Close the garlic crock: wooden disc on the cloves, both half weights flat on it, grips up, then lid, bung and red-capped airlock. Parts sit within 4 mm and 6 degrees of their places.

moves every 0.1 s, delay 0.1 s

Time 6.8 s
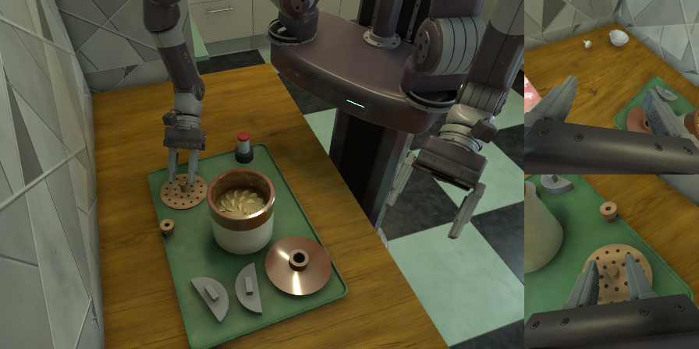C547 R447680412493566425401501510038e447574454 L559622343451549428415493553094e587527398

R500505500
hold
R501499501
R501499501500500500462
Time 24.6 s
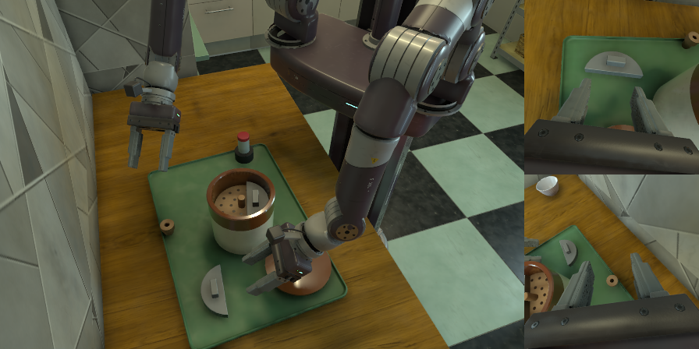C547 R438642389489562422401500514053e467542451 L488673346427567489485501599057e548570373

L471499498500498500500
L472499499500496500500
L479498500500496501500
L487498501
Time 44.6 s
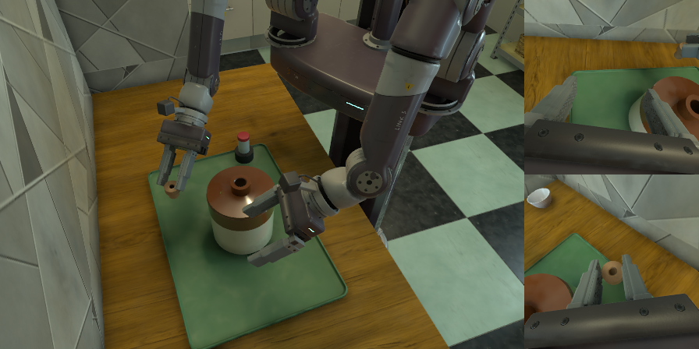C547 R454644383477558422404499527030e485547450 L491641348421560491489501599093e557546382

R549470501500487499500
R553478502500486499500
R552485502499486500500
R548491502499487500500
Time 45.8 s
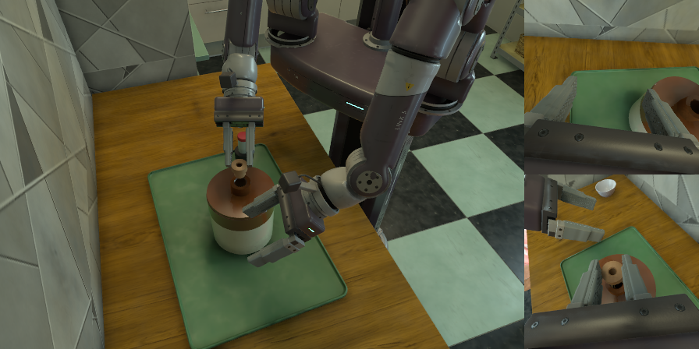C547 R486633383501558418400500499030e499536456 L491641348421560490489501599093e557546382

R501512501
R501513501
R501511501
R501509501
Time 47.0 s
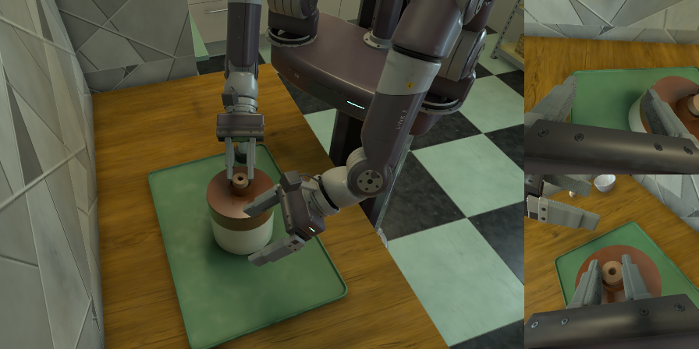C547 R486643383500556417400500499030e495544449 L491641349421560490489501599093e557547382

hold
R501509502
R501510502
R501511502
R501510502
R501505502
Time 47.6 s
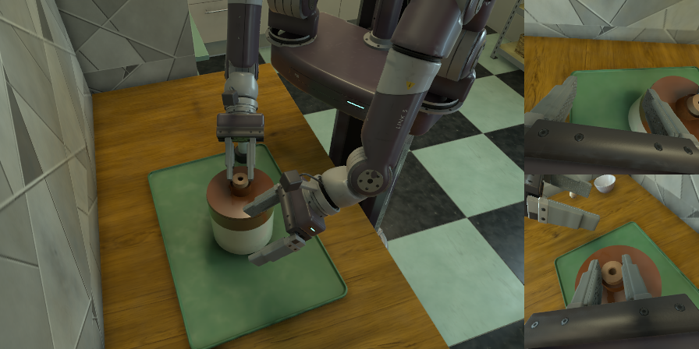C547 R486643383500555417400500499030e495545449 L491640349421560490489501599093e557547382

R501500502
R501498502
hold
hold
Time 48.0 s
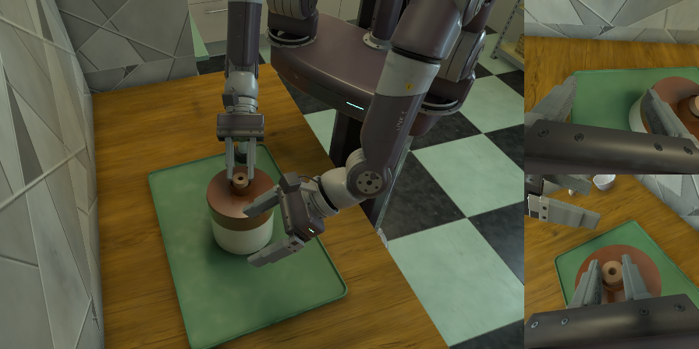C547 R486643383500557418400500499030e496544449 L491641348421560490489501599093e557547382

hold
R501498501500500500520
hold
hold
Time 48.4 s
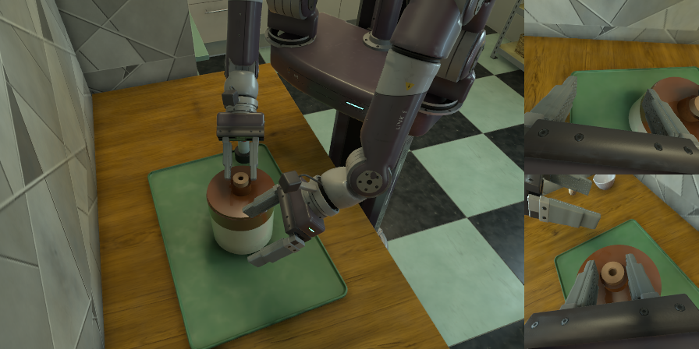C547 R486642383500558418400500499050e496543450 L491641348421560490489501599093e558546382

hold
R500500501
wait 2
R501491501
R501485504
R499491520501498500500
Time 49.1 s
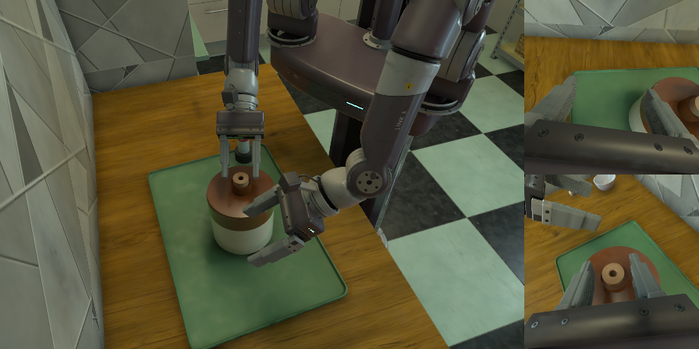C547 R486640384500558418400500499050e497541451 L491641348421560490489501599093e557546382

R497501537502496500500
R496508548502495500500
R496511553502495500500
R497512555502495501500
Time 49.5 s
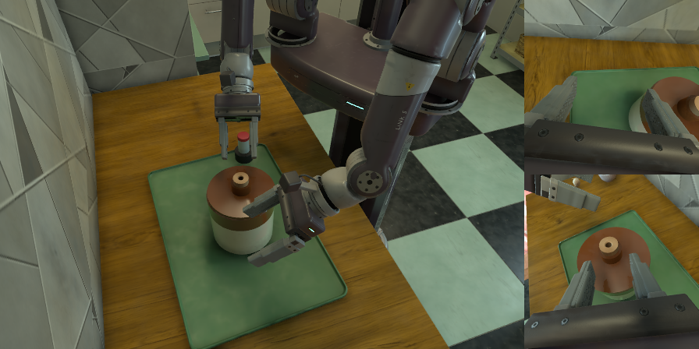C547 R485642402505560420400500493050e491539459 L491641348421560490489501599093e557547382

R497513555502494501500
R497515554503494500500
R498517555503494500500
R498519554503494500500
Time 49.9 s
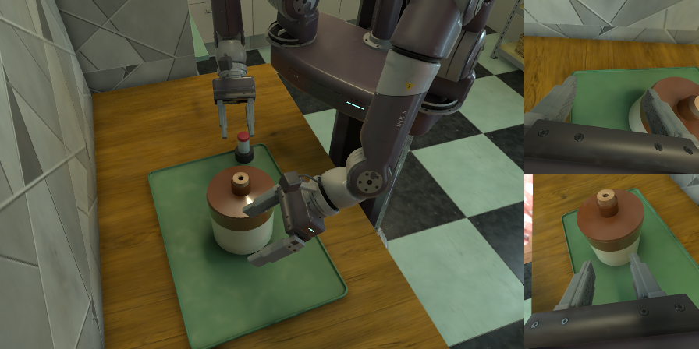C547 R483647424512562422401500485050e480542472 L491641348421560490489501599093e557547382

R498521553503494500500
R498524551504493500500
R498527549504493501500
R498530544504493501500
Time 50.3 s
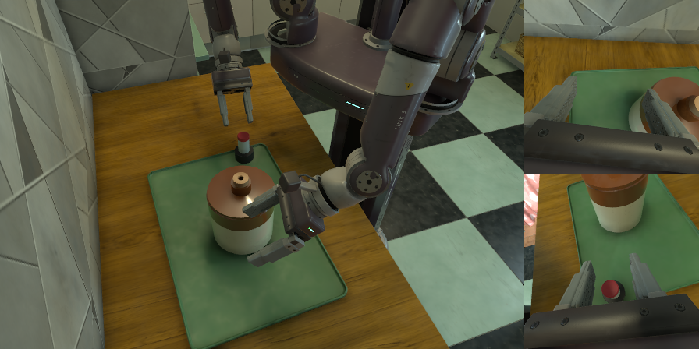C547 R482655443518564425403500477050e472548485 L491641348421560490489501599093e557547382

R499531536504494500500
R500526525503495500500
R501518515502496501500
R501510507502498501500
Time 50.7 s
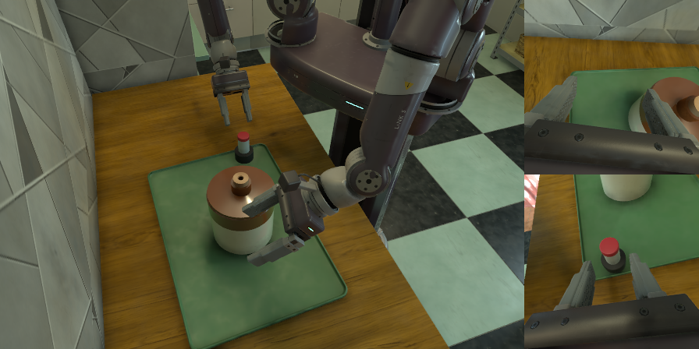C547 R482666456523566429405500470050e465558498 L490641349421560490489501599093e557547382

R501503502
hold
hold
R502503495
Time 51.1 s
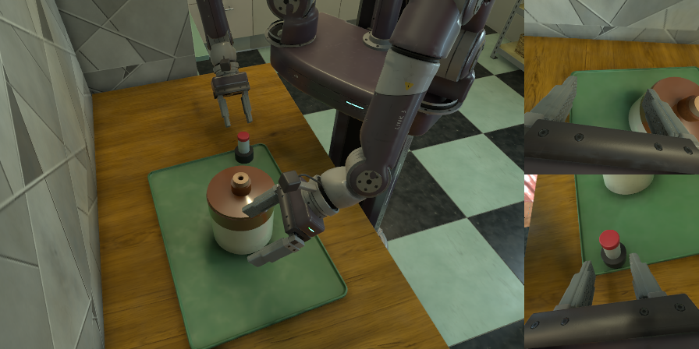C547 R482668457523567430405500469050e464560500 L490641348421560490489501599093e557547382

R504506490
R506510483
R507513479
R507514479
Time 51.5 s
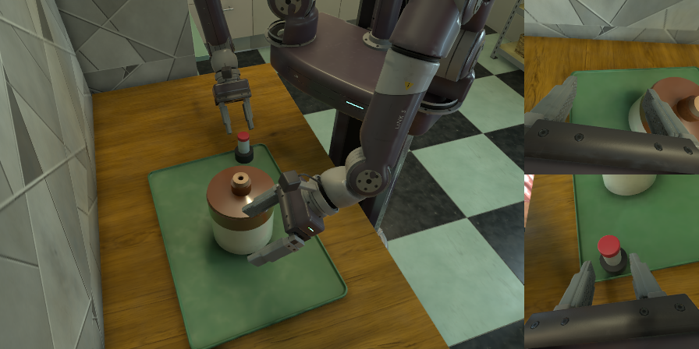C547 R483672452524567430405500468050e464563495 L490641348421560490488501599093e557547382

R506514484
R504512489
R503509493
hold
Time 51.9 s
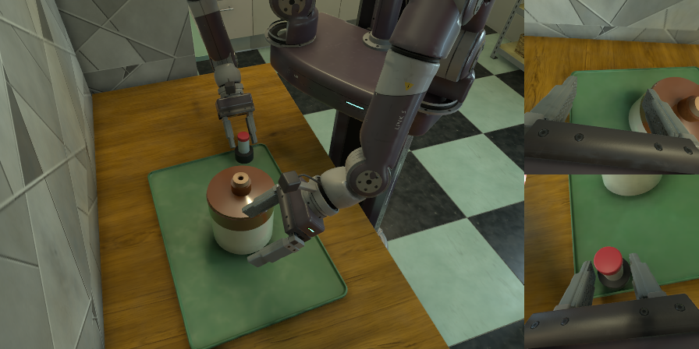C547 R485677445524567430405501468050e463569488 L490641348421560490489501599093e557547382

R501501500
hold
R501499500500500500467
R501499500
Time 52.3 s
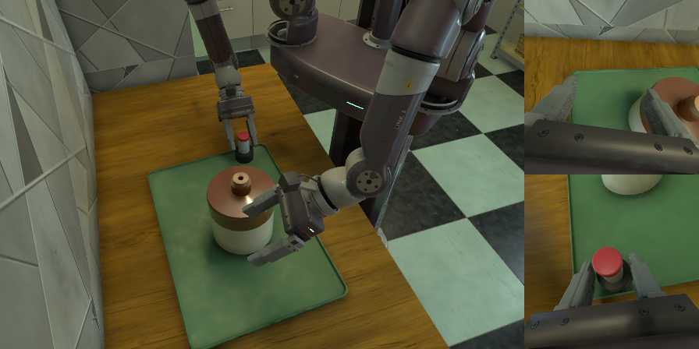C547 R485678445523567430405500469048e463571487 L490641348421560490489501599093e557547382

hold
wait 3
R501492501
R501483501
R501473500
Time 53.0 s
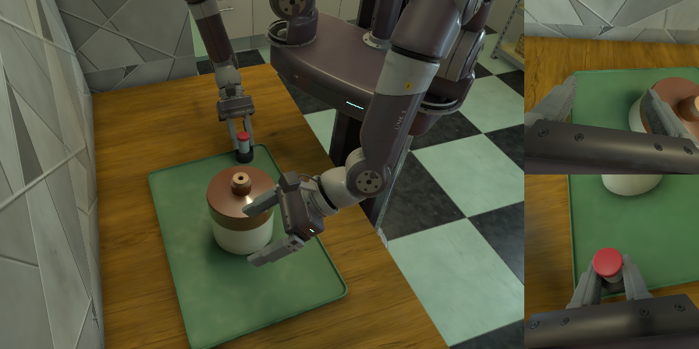C547 R485677445523567430405500469031e463570487 L490641348421560490489501599093e557547382

R501466499
R501459496
R502453492499501500500
R502450484499502500500
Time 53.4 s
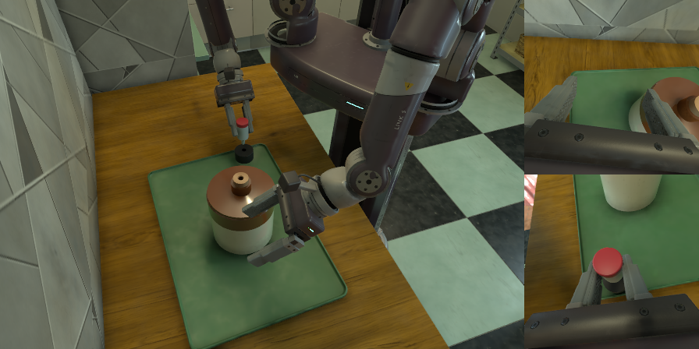C547 R485664444523568430405500469031e468555485 L490641348421560490489501599093e557547382

R502452476499503499500
R502457468499504499500
R501462461498505500500
R501467456498506500500
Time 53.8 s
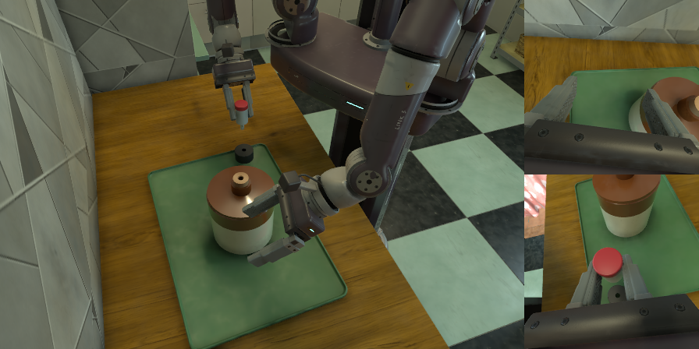C547 R485645435520569430404500473031e481536478 L491641348421560490489501599093e557547382

R501472452498507500500
R501477450498508500500
R502481448498508500500
R502486447498508500500
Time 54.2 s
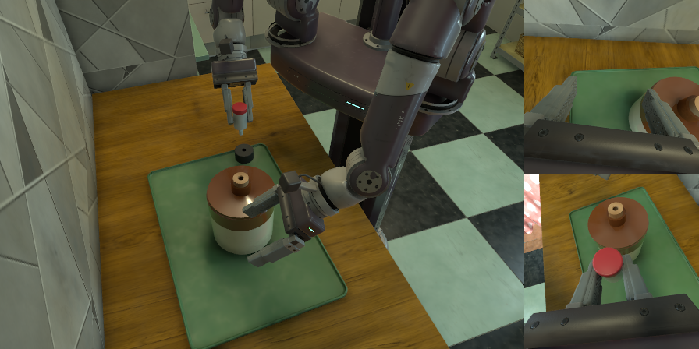C547 R485634416512569428401500483031e495528470 L491641348421560490489501599093e557547382

R502488448499508499500
R501490451499507499500
R501493456499507500500
R502495468499505500500
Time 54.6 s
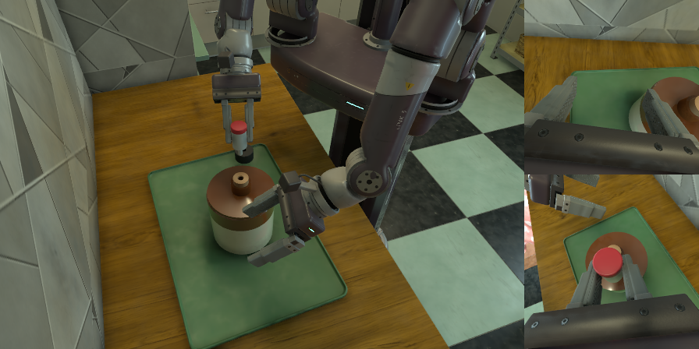C547 R486629394505568427400500494031e500528463 L491641348421560490488501599093e557547382

R502496480499503500500
R501497490
hold
hold
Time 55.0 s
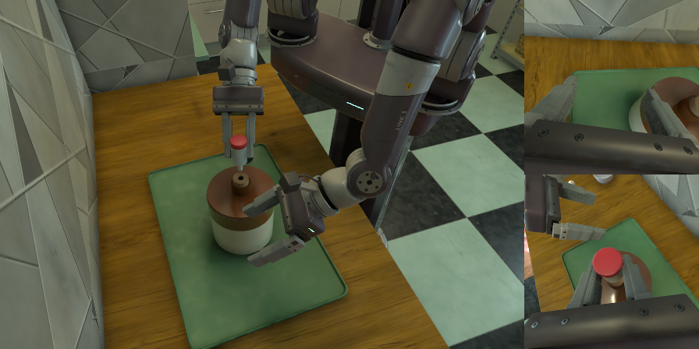C547 R486628384501568426400500499031e502529459 L491641348421560490489501599093e557546382

hold
R500506501500501500500
R500512501e495507489
R500513500e494507488
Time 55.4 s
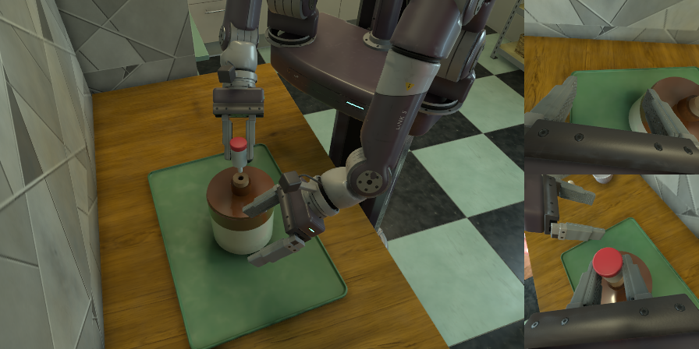C547 R486631384500568426400500500031e501531457 L491641348421560490489501599093e557546382

R500512501e495508491
R501510501e498507494
R501508502e498506494
R501508501
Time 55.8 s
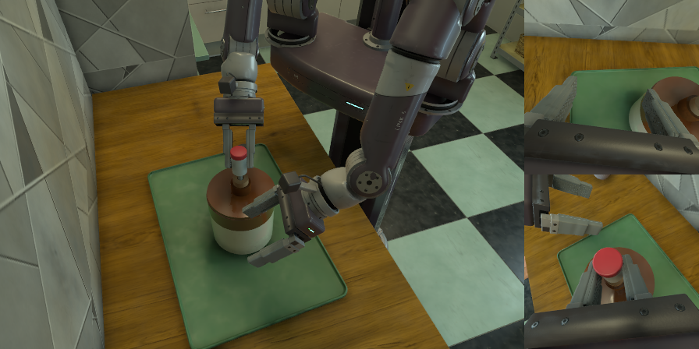C547 R486635384500567426400500500031e499533454 L491641348421560490489501599093e558546382

R500511501
R500512501
R500512501
R500511502
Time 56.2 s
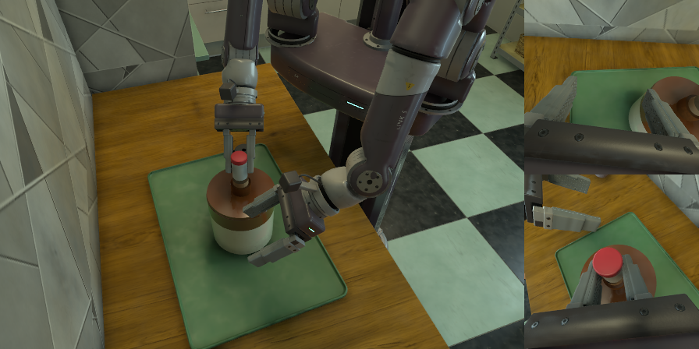C547 R486638384500567426400500500031e498536452 L491641348421560490489501599093e557547382

R500510502
hold
R501506502
hold
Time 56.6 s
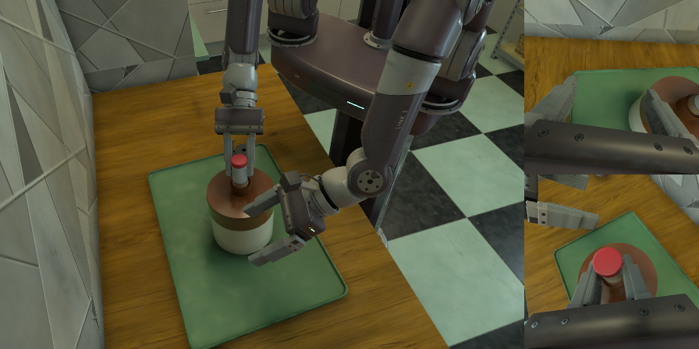C547 R486640383500567425400500500031e497537450 L491641348421560490489501599093e557547382

hold
R501508502
R501510502
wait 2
R501505502
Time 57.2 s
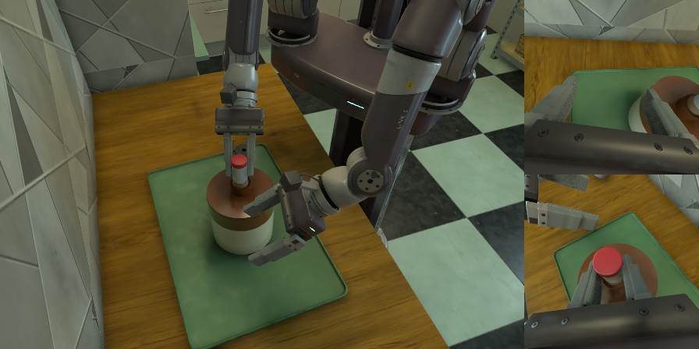C547 R486640383500566425400500500031e497538450 L491640349421560490489501599093e557547382

R501501503
R500499502502500500500
hold
R501499501
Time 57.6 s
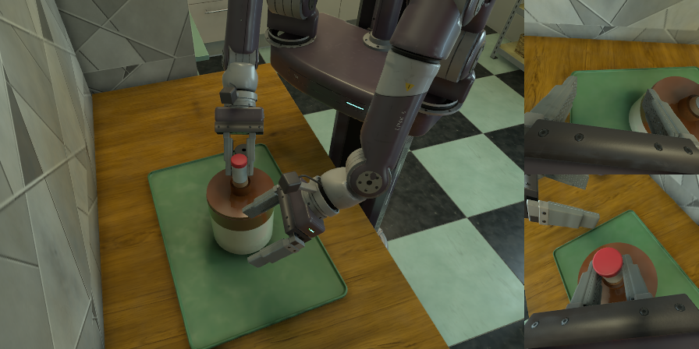C547 R486640384500568426400500500031e498537451 L491641348421560490489501599093e557547382

hold
R501499501500500500525
hold
hold
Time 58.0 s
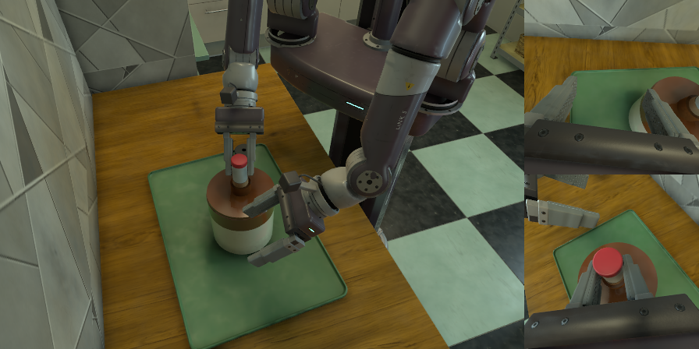C547 R486640384500568426400500500048e498537451 L491641348421560490489501599093e558546382

hold
R500499502500500500538
R501496507
R501493513
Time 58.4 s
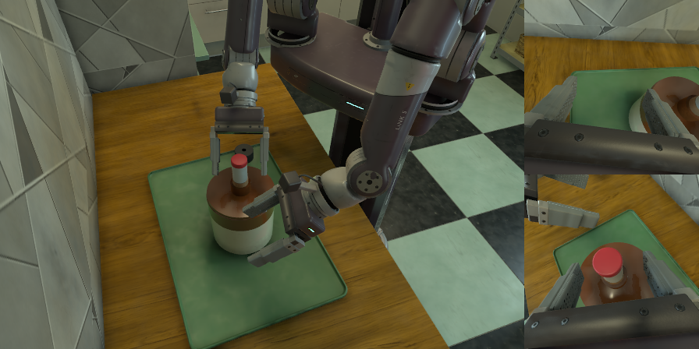C547 R486639385500568427400500500094e498536452 L491641348421560490489501599093e558546382

R500488523
R497485531
R490485537
R482488539
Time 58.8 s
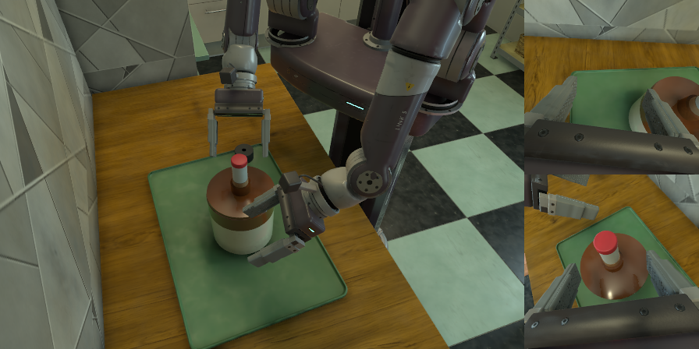C547 R484634396500568426400500500094e499530461 L491641348421560490489501599093e558547382

R476490540
R474492539
R476493536
R479494531
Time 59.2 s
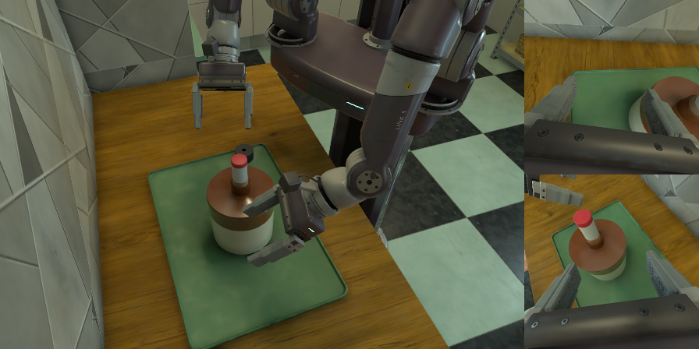C547 R474630412500567426400500500094e494526470 L491641348421560490489501599093e557547382

R485495523
R491497515
R496499508
Re489494495
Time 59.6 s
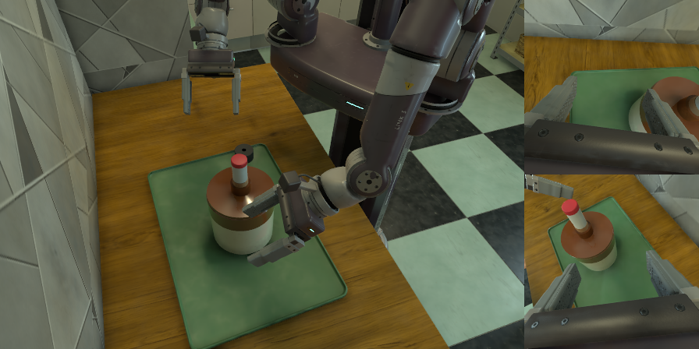C547 R470629419500567426400500500094e492525473 L491641348421560490489501599093e557547382

R500499501e489495495 Le500500501
hold
hold
hold
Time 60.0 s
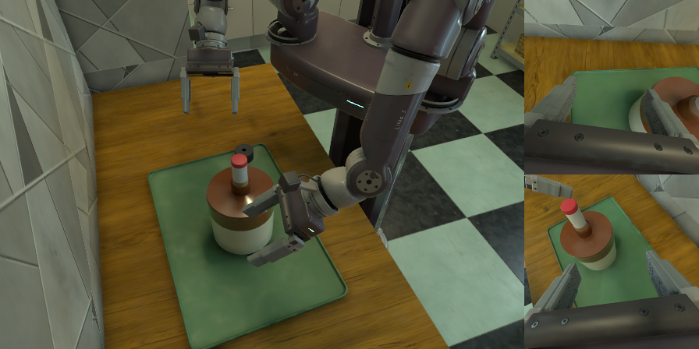C547 R469629419500568426400500500094e489524472 L490641348421560490489501599093e558547383

hold
hold
hold
hold
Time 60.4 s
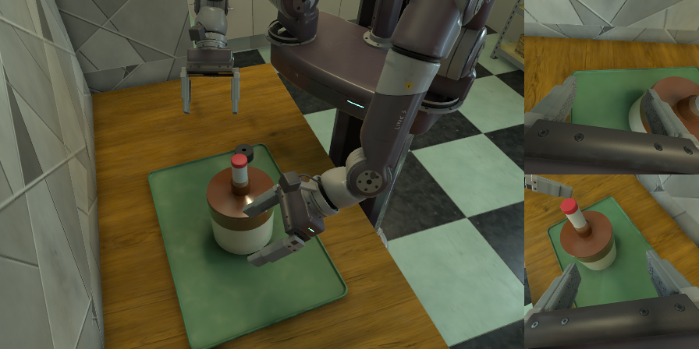C547 R469629419500568426400500500094e489524472 L491641348421560490489501599093e558547383

hold
hold
hold
hold
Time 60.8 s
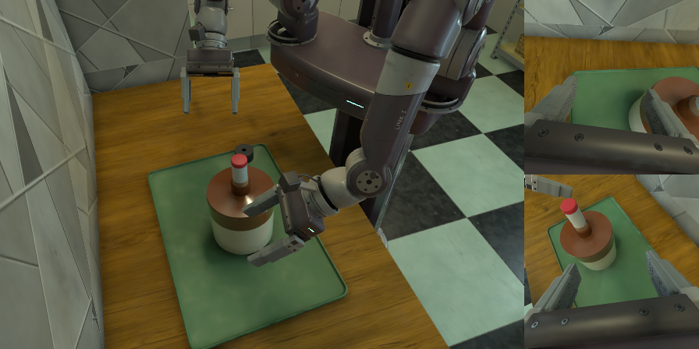C547 R469629419500568426400500500094e489524472 L491641348421560490489501599093e558547383

hold
hold
hold
hold
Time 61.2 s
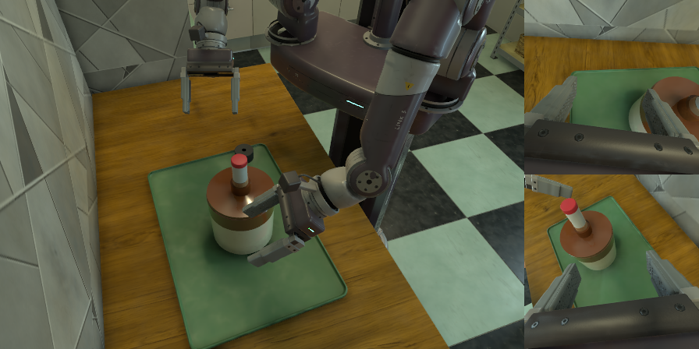C547 R469629419500568426400500500094e489524472 L491641348421560490489501599093e558547383

done
